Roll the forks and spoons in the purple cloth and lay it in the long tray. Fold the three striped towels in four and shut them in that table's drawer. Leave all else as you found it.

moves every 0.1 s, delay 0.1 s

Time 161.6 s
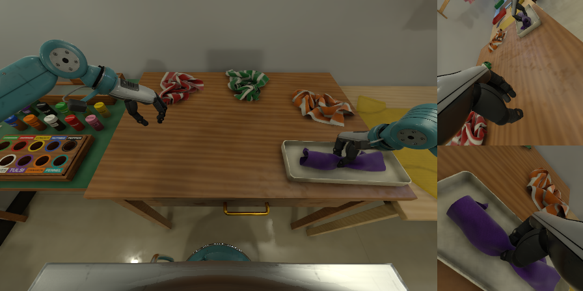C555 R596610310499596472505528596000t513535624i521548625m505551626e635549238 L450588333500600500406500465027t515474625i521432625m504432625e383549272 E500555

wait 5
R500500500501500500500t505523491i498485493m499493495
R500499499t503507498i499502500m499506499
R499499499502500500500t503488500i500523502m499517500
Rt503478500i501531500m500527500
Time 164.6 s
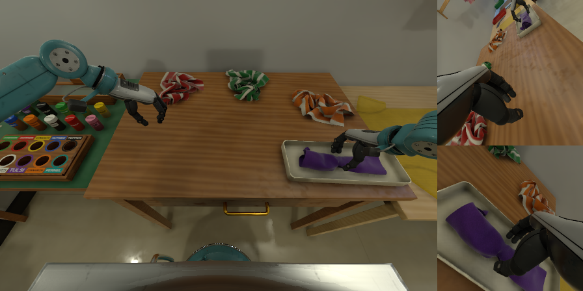C555 R596604309499599487505513599052t515513624i521581626m504580625e637538233 L450588333500600500406500465027t515474625i521432625m504433625e383549272 E500555

R497476503504495500500
R494478507503494500500
R491480511503493500500
R487481516503493501500
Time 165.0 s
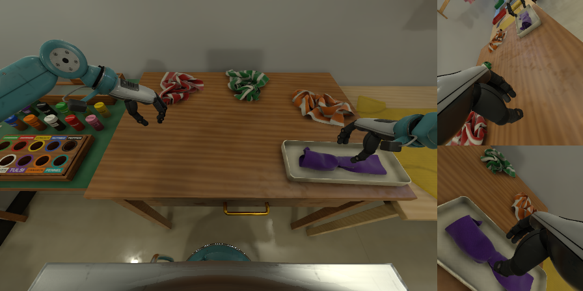C555 R595594311500600493499507600052t515513624i521581626m504580625e637531231 L450588333500600500406500465027t515474625i521432625m504433625e383549272 E500555

R484482519503493500500
R481483522503492500500
R480486524502493500500e490537531
R482490520502495500500
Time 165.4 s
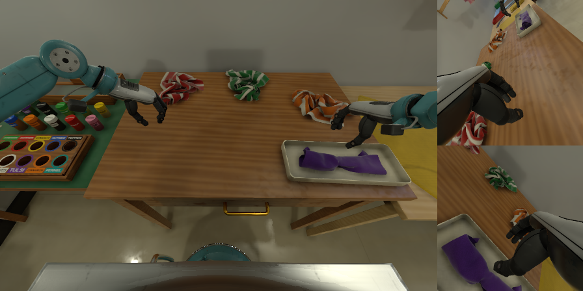C555 R589586319500600498488502599052t515513624i521581626m504580625e635544238 L450588333500600500406500465027t515474625i521432625m504433625e383549272 E500555

R487494515502496500500
R494497507
hold
hold
